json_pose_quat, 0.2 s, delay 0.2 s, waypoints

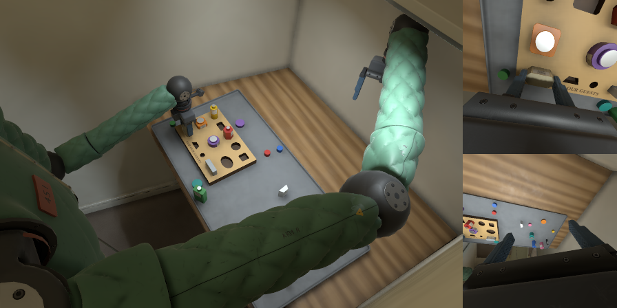R 974 -126 367, -24 -13 -96, 35 -93 3, 110. L 605 367 59, 0 0 -100, -13 -99 0, 51. Camera 233 -410 1085, 34 46 -82, 79 -61 -1
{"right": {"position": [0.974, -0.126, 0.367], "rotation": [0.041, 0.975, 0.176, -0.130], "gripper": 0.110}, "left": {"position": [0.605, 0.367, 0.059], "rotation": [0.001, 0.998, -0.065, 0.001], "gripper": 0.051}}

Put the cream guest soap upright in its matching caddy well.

{"right": {"rotation": [0.040, 0.975, 0.179, -0.128]}, "left": {"position": [0.605, 0.366, 0.049], "rotation": [0.002, 0.998, -0.065, 0.000], "gripper": 0.041}}
